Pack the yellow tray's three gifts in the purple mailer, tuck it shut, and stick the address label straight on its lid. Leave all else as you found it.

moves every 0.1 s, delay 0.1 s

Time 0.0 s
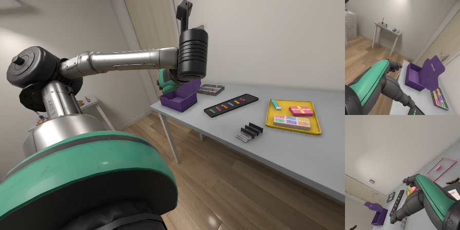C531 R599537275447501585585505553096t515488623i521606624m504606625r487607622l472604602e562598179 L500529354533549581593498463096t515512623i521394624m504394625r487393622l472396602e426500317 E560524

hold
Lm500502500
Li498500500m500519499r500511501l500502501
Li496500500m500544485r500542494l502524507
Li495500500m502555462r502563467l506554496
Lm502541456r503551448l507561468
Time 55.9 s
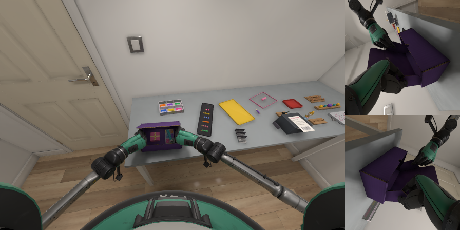C549 R511629333486533593401500485000t516541623i516554625m507545563r490543556l478542550e599591236 L458629327488534593401499487000t517458623i516445625m506455562r490457556l478459551e399587210 E500548

hold
R501502500t500507498i501493498
R501500498500500500500t499500500i500499500
R500500498t500499500i500501500
R500499497t500499500i500502500
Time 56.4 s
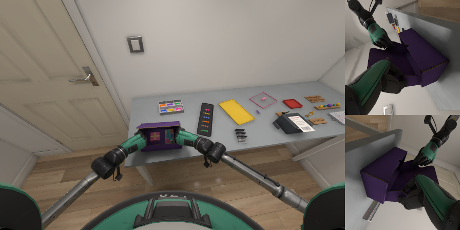C549 R511629333486534593401500485000t515540624i516554625m507545563r490543556l478542550e600590235 L458629327488534593401499488000t517458623i516445625m506455562r490457556l478459551e399587210 E500548

R501497492t501499499i500503499
R503495485t501499500i500503500
R504492478t500491500i499509500m500498503r500498504l500498503
R505491474t500485501i499515501m500497505l500499503
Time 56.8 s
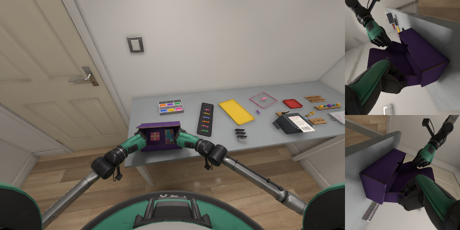C549 R511628330486534593401500485000t516537624i516556624m507545563r490543556l478542550e601590232 L458629327488534593401499488000t517458623i516445625m506455562r490457556l478459551e399587210 E500548

R505491475t499481501i499519501m500499507r500498507l501498505 Lt499487495i503514494
R504492478t499480500i499519500l500499503
R503494485i500514500m499501506r500499504l501498503
R502496491t500491500r500500502l501499503
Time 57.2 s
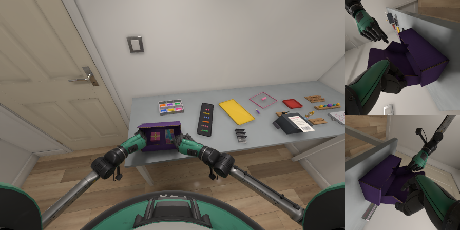C549 R513624319486534593401500485027t515518625i515577626m507543570r490540562l478540555e603588222 L458629327488534593401499488000t516458623i517445625m506455562r490457556l478459551e399587211 E500548

Ri500503500r500500502
Rr500500502
Rl500500501
Rl500500501
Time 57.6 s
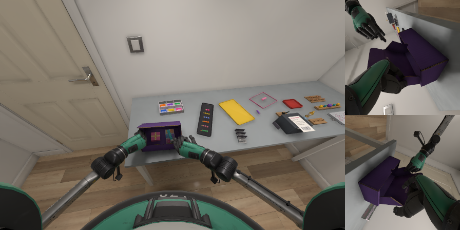C549 R513623316486534593401500485040t515509625i515584625m506543574r490540566l479539558e603587219 L458629327488534593401499488000t516458624i517446625m506455562r490457556l478459551e399587211 E500548

R500500500
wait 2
Ri500501500m500500501
Rt500495501i501507501m500501512r500499505l500500502
Rt500488500i503514500m499511532r499502527l502496512
Rt500482499i505515500m498540547r496528550l499510538
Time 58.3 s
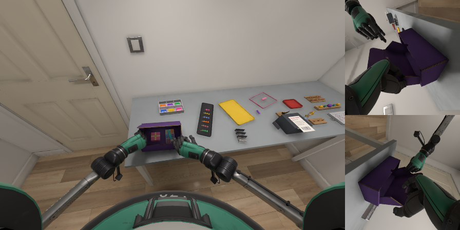C549 R513623316486534593401500485045t515506625i516589626m506543582r490539569l479538561e603587219 L458629327488534593401499488000t516458624i517446625m506455562r490457556l478459551e399587211 E500548

Rt500484498i505514498m498559537r496557549l493542547
Rm499551517r498556528l491563530
Rm500525502r501539506l494551506
Rm500509499r501519498l499524494
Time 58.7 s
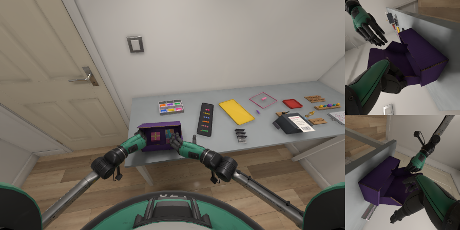C549 R513623316486534593401500485096t515488623i521604625m504601626r487594624l472587610e603587219 L458629327488534593401499488000t516458624i517446625m506455562r490457556l478459551e399587211 E500548

Rl501510495
Rl500506497
Rl499507497
Lt501486495
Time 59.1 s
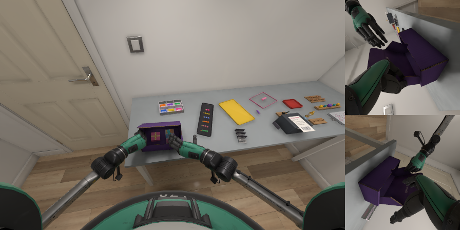C549 R513623316486534593401500485096t515488623i521604625m504606625r487606622l473601604e603587219 L458629327488534593401499488000t516458624i517446625m506455562r490457556l478459551e399587211 E500548

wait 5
R500495495498501507500t500509501i500495500m500495500r500496500l500496502
R499491489495501515500m500494500r500495500
R499488485494501520500t500508501m500494500l500495502
R499487485493501522500t500506500m500494500r500496500l500495502
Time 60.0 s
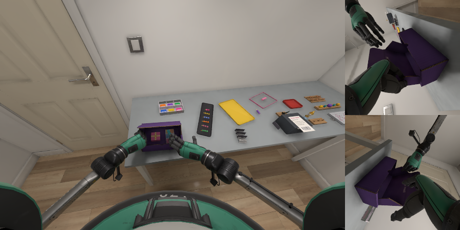C549 R513621314483535592401490486090t515495624i521598627m504602625r487603622l473598606e605586218 L458629327488534593401499488000t516458624i518445625m506455562r490457556l478459551e399587211 E500548

R497486487493502523500t500506500m500494500r500496500l500495502
R495487489493502523500t500506500m500495500r500496500l499494502
R493487493493502523500t500506500i500508498m500495500r500496500l499495501
R490487496493502522500t500506500m500495500r500496500l499497500e499502505
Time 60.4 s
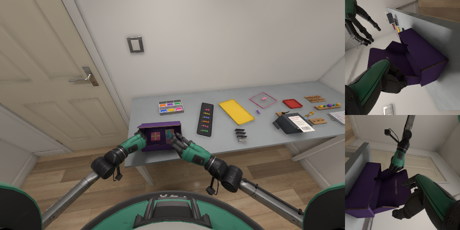C549 R511616308474537589410458491078t515502624i521595627m504595625r487598622l473588609e608582216 L458629327488534593401499488000t516458624i518445625m506455562r490457556l478459551e399587211 E500548

R487487499494502522500t500506500m500495500r500496500l500501499e495506507
R486487501494501523500t500505500m500495500r500496500l500503498e491510506
R485487503493501523500t500505500m500495500r500496500l499504498e487513504
R484487503493502523500t500505500m500495500r500496500e485515503
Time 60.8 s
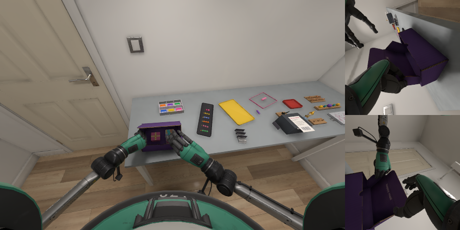C549 R506611307464535587428430498072t515509624i521603625m504589625r488593622l474582611e606585218 L458629327488534593401499488000t516458624i518445625m506455562r490457556l478459551e399587211 E500548

R484487503493502522500t500504500m500495500r500496500l499508498e483515502
R485487503493502522500t500503500m500495500r500496500
R485487503493501522500t500503500m500495500r500496500
R485487503493502523500t500503500m500495500r500495500
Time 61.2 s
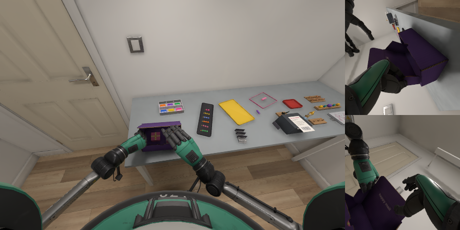C549 R499605309456530584455411508064t515514624i521603625m504583625r488588622l473588610e599591219 L458629327488534593401499488000t516458624i518445625m506455562r490457556l478459551e399587211 E500548

R484487502493502523500t500503500m500495500r500495500
R484488504494502522500m500495500r500495500
R482492511495501518500t500502500m500495500r500495500
R480497518496501513500t500502500m500495500r500495500
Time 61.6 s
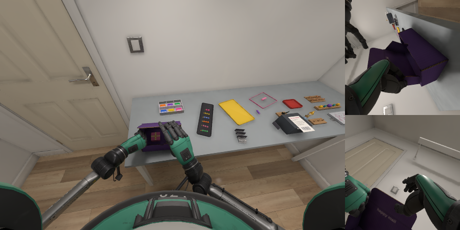C549 R492600310449522583486402517058t515517624i521603625m504576625r488582622l473590609e589597219 L458629327488534593401499488000t516458624i518445625m506455562r490457556l478459551e399587211 E500548

R484505522497501507500t500502500m500495500r500495500
R490513523499500503500t500502500m500495500r500495500 Lt502487495
R496517521t500502500m500495500r500495500
R498517517t500502500m500495500r500494500 L501500500
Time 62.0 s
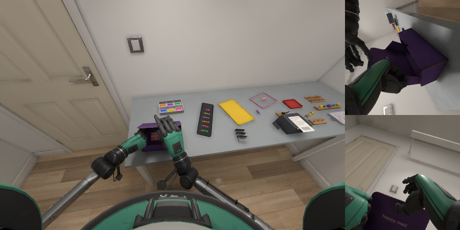C549 R486601318447518583499402521053t515519624i521603625m504570625r488576622l473590609e579602225 L458629327488534593401499488000t517458624i518445625m506455562r490457556l478459551e399587211 E500548

R500511509t500502500m500495500r500494500
R500504503t500502500m500495500r500494500
Rt500502500m500495500r500494500
Rt500502500m500495500r500494500
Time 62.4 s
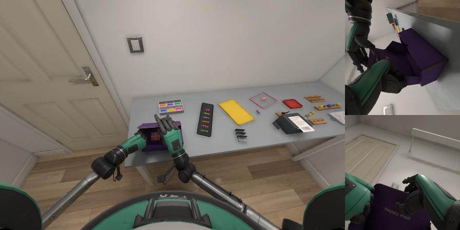C549 R485606323447518583499402521047t515521624i521603625m504564625r488569622l473590609e577603229 L458629327488534593401499488000t517458624i518445625m506455562r490457556l478459551e399587210 E500548

Rt500502500m500495500r500494500
Rt500502500m500495500r500494500
Rt500503500m500495500r500494500
Rm500495500r500494500
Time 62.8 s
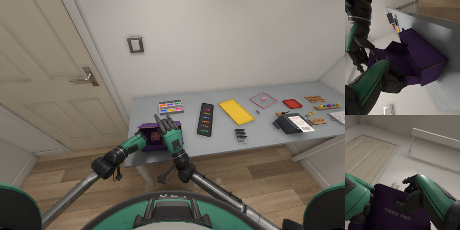C549 R486606323447518583499402521042t515523624i521603625m504558625r488561622l472590609e578603229 L458629327488534593401499488000t517458624i518445625m506455562r490457556l478459551e399587210 E500548

R500500500t500503500m500495500r500494500
Rt500503500m500496500r500494499
Rt500503500r500495499
Rt500503500
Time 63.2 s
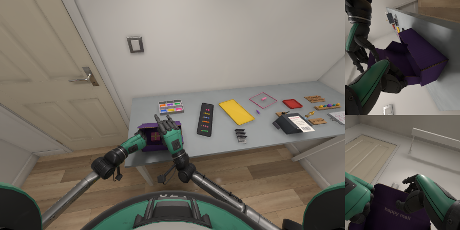C549 R486606323447518583499402521037t515526624i521603625m504552625r488555622l472590609e578603229 L458629327488534593401499488000t517458624i518445625m506455562r490457556l478459551e399587210 E500548

Rt500503500
Rt500503500
Rt499503500
Rt499503500
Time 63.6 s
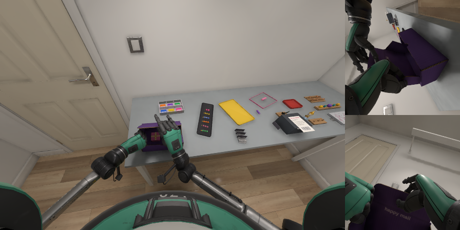C549 R485606323447518583499402521032t516530624i521603625m504551625r488551621l472590609e577603229 L458629327488534593401499488000t517458624i518445625m506455562r490457556l478459551e399587210 E500548

Rt500503500
Rt500503500 Lt501491496i501509496
Rt500503499i500498501m500499500r499516501 L500500499t500498499i500502499e503501497
Rt501505498i500497501m500498499r500521500 L500499497t500501500i500499500e502501496
Rt501506498i500496501m500497499r500517500 Lt500501500i500499500e501500496
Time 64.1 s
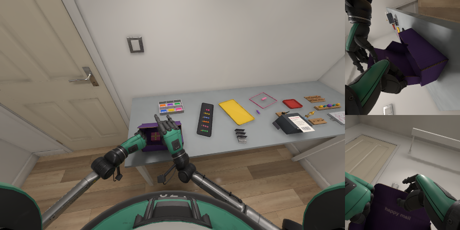C549 R485606323447518583499402521028t515533624i521603625m504550625r488554621l472590609e577603229 L458629327488534593401499488000t517459624i517445625m506455562r490457556l478459551e399587210 E500548

L501498495t501501500i500498500
Rt500505499i500498501m500497499 L502493487t501502500i500497500
Rt500505498i500498500m501496498 L500491479t500508500i499493500m500500502r500501502l500501501
Rt500505498m501495497 L492491478498499501500t499516500i499487501m500501507r500503503l501503503
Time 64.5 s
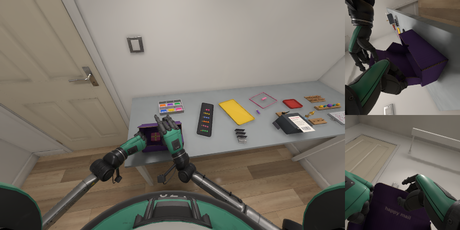C549 R485605323447518583499402521023t515537623i521599626m504550626r488571621l472590609e578603229 L458628324488534593401499488000t517462624i517443625m506455562r490457556l478459551e400587207 E500548

Rt500506498i500498500 L479492484495497501500t498518500i498483500m500501505r500502506l501502505
Rt500506498m500494497 L463495497491494501500t499519500i499482500m500501507r500501504
Rt500507498i500502500 L456497510487492501500t499518500i499482500m500500506r500500503
Rt500508498i500502500 L462496524483489502500t500518500i500482500r500500502l500499503e497507517
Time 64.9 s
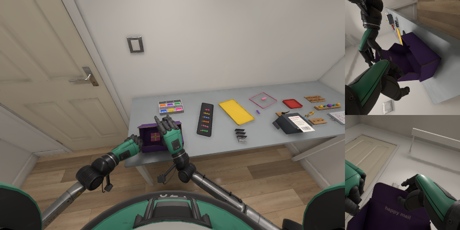C549 R485606323447518583499402521018t516538623i520592628m504550625r488571621l472590609e577603229 L450625318484540590401497484024t515480624i516425625m506456569r490460561l479461555e396580200 E500548

Rt501509497i500501500m501493496l500499500 L474493534481488503500t500518500i500482500m500500503r500500502l500500504
Rt501509497i500499500m501492496 L485492539480487503500t500513500i500489500r500500502l500500503
Rt501510496i500499500m501491495 L493492540479487503500r500500502
Ri500498500l500498501 L498493539478486503500r500500502e519526568
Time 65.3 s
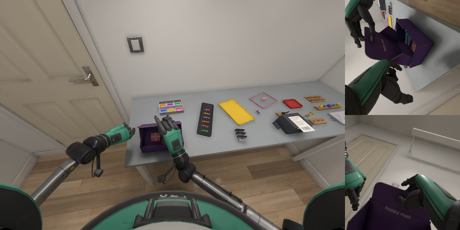C549 R486605323447518583499402521017t516539623i520592628m504551626r488571621l473589609e578603229 L437624330469561573405487470057t515502624i515402626m506457574r490460564l478461559e398587212 E500548

Rt501512496m501490495 L503494538478486502500r500500502e520517574
Rt501512495i500498500 L511496538479487502500
Rt501513495i500497501m502489494l500501500 L521498536479488503500e530503576
Rt501514494i500497500m503487493r500499500 L531500534479488503500e527489577
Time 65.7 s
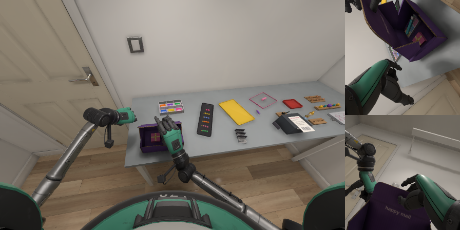C549 R485606323447518583498402521015t515541622i520590628m502551626r488571621l472587610e578603229 L438623345454577544414473458060t515505624i515402626m506457574r490460566l478461559e408596241 E500548

Rt501514494i500496500 L537501533479487503500e525477576
Rt500515493i500497500m502486492 L539502533480487502500e529468573
Rt498516493 L540504532480487502500e539465566
Rt498517493i499497501 L540506526481488502500e545462557
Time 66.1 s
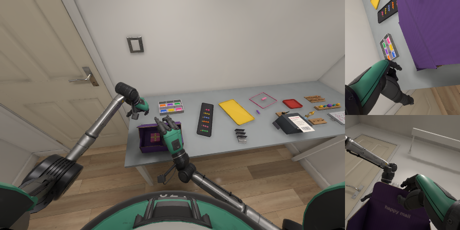C549 R485606323447518583499402521013t518541622i521587628m508551626r488570621l472588610e577603229 L452624357445583509424455453060t515505624i515402626m506457574r490460566l478461559e420588272 E500548

Rt499517493m500484491 L541508518481489502500e548459547
Ri500497500 L541511507482489502500e549460536
Rm501483490 L541514497484489502500e551464525
L533515489487491501500e543475513
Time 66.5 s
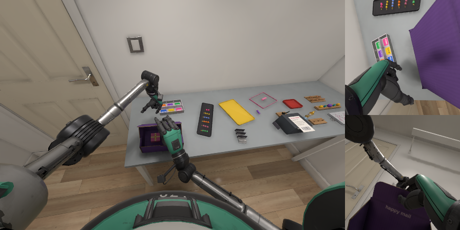C549 R485605322447518583498402521010t516543622i520583629m503552627r488570621l472588610e578603229 L469627363443579476434439456060t515505624i515402626m506457574r490460566l478461559e440571293 E500548

Rm502482490r500499500 L523514486491494501500e531486504
L513514484495496500500e508501499
Rm501482489 L505512484e490512496
L500508489
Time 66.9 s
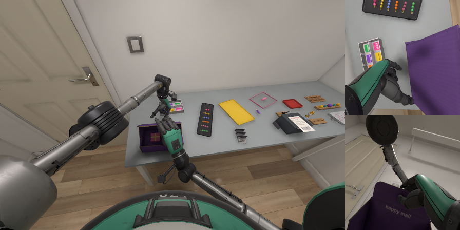C549 R485606323447518583499402521009t516543622i520582629m504552627r488569621l472588610e577603229 L479632358445573460439432459060t515505624i515402626m506457574r490460566l478461559e453564296 E500548

Rm501481489
hold
Rt499515493 L500501500
Rm501481488
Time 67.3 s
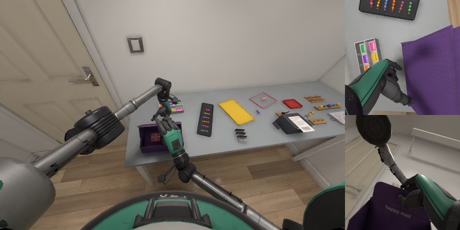C549 R486606323447518583498402521009t516543622i520582629m504552627r488569621l472588610e578603229 L480635354446574460439432458060t515505624i515402626m506457574r490460566l478461559e450567295 E500548

hold
hold
Rt498505499i501501499m500499498
Rt498506499i502486499
hold
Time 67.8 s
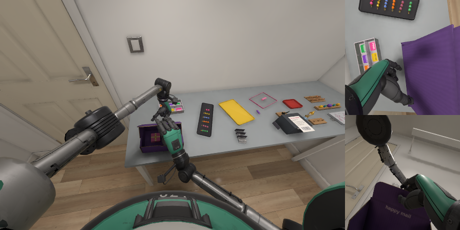C549 R485606323447518583498402521010t516543622i521582628m504553627r488569621l472588610e578603229 L480635354446574460439432458060t515505624i515402626m506457574r490460566l478461559e450567295 E500548

Ri501487499
Rt499504499i500487497m501495497
Ri499487497m501495497
Rt499505499i499487496m500496497
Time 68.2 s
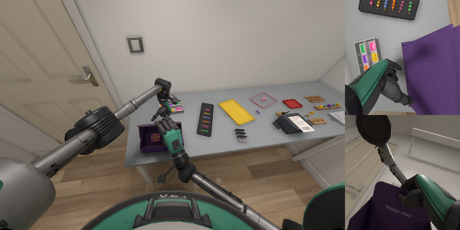C549 R485606323447518583499402521001t515544623i522565626m504555627r488569621l472588610e577603229 L480635354446574460439432458060t515505624i515402626m506457574r490460566l478461559e450567294 E500548

Ri499487496
hold
hold
hold
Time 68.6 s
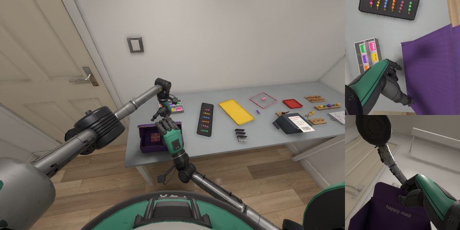C549 R485606322447518583499402521000t515543624i522560625m504555626r488569621l472588610e577603229 L480635354446574460439432458060t515505624i515402626m506457574r490460566l478461559e450567295 E500548

Rt500503499i499497499m501497499r500496500l500499500 L499499499
Rt502515494i498491497m501494497r500491500l500493500 L499499497
Rt503525488i498485495m501491496r500486500l500488499 L499500496500499500500
Rt503528486i499483494m500490495r500486500l500485499 L498500496
Rt503526486i499483493l500485499
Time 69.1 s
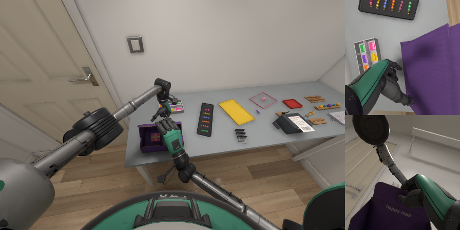C549 R485606323447519583499402521000t516544623i521561625m504555626r488561622l473580610e577603229 L479635353446574459440432458060t515505624i515402626m506457574r490460566l478461559e449568294 E500548

Rt503525487l500484500
Rm502490494r501495498l500483500
hold
hold
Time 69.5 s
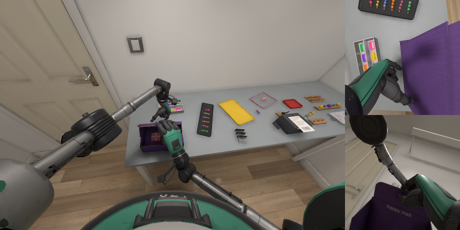C549 R485606323447519583498402521000t515545623i521560625m503555626r487553622l472562610e577603229 L479635353446574459440432458060t515505624i515402626m506457574r490460566l478461559e448569294 E500548

R500501501506500501500 L501499498501502499500t500502500i499498500
R500503502512500502500 L501499496501503498500
R499507500513499502500 L500500494501502498500i500499500
R499511497512499502500 L500500495500501499500
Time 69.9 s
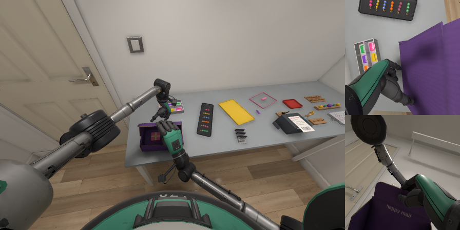C549 R486606323447512584498401513000t516545623i521560625m505554626r488552622l472555610e577603232 L479635352446575461438433458063t515506624i515400625m506457574r490460566l478461559e446570293 E500548

R500515496511500502500 L500500495t500499500i501500500
R501518497510500503500 L501500495t501494501i502505502m500500499r500500499
R501519501506500502500 L502500495t500489502i502511503m500500497r500500497l501500497
R501520504503499500500 L501501496t500502500i504503501m500500501r500499500l501500500
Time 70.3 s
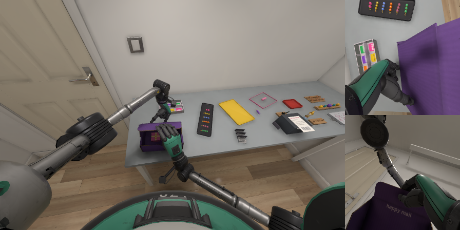C549 R486610321447498585499400496000t516546623i521560625m505555626r488553622l473556610e574603237 L479635351446575462437434458063t515505625i512397624m506457574r490460566l478461559e444571293 E500548

R500520507503499495500t501523488m500487494 L501501497m500500501r500500501
R500520510505500490500t503524487m500489495l500497499 Lt502507499i506505502
R500519512506501487500 Ll500500501
R500517513506501488500t503526486i499487495r501493497 Li507507503
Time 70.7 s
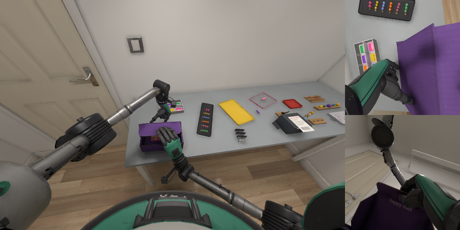C549 R485616321446494584492401488000t516545623i521558624m504557626r487556623l472555610e572603240 L479635351446575462438434458063t512505625i511396623m506457574r490460566l479461559e443572293 E500548

R499514512505501489500 Lt505504499i508507503
R499512511503500491500 Li508508503
R499511510500500494500i500486495r501494498 Lt506503499i508509503
R499509509498500496500 Lt507503499i509509503
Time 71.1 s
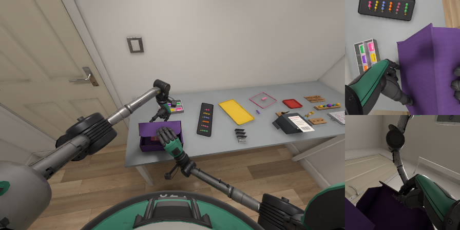C549 R485619324446492584478405477000t516544623i520558624m504559626r487556622l473553609e572603244 L479635351446575462438434458064t512506624i512397624m506457574r490460566l479461560e443571293 E500548

Li509510503
Lt508502500i509511504
Lt508502500
Lt509501500i508512504
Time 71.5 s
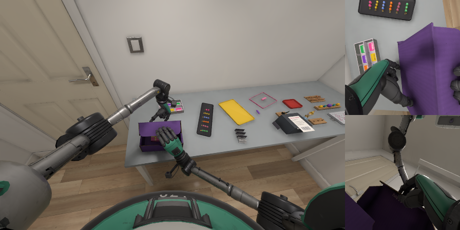C549 R485619324446491584477406475000t517545623i522559625m504560626r488557622l472553609e571603245 L479635351446575462438434458065t512507623i514397624m506457574r490460566l479461560e443571293 E500548

hold
Lt509501500i507512503
Re503498505 Lt509500501i507513503
Re505497508 Lt510499501
Re506496511 Li507513503
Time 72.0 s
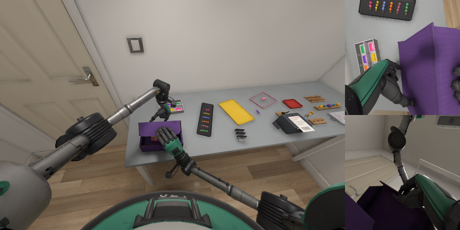C549 R485619324447490584477406475000t517545623i522559625m504560626r488557622l472553609e571602245 L479635351446575463438434457066t513508623i515398625m506457574r490460566l479461560e443571293 E500548

Rt502521490i498488496m500489497r500495498e506496511 Lt511501500i508512503
R499508506493501499500t500508497i499495499m500495499r500498499 L501501494499502497500
R499509504491503500500t500499500i501500500m501500500r501500500 L500501493500504496500i507512504
R499509503490503501500t500499500i501501500m500500499r501500500l500501500 L499501493t511500501
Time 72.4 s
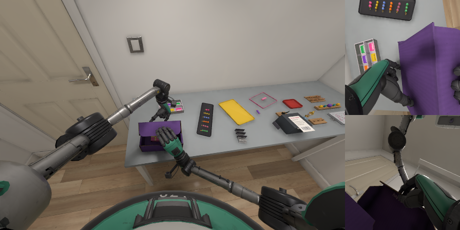C549 R485620324447491584477406476001t517544623i521560625m504561626r487558622l472553609e573601248 L479634351446576463437434458066t514508624i516398625m506457574r490460566l479461560e443571292 E500548

R500508503492502501500t500500499i501501499m500500499r500499499l500502500 L499501494500501498500
R500508502493501500500t500501499i500502499m500499499r500498499l500502500 L501501495500500498500
R501508502492501500500t500497499i500504500m500500499r500500499l499505500 L501501496500500498500i504509502
R500509500489501501500t500487499i499511500m500505498r500504499l499515500 L501501496500499498500
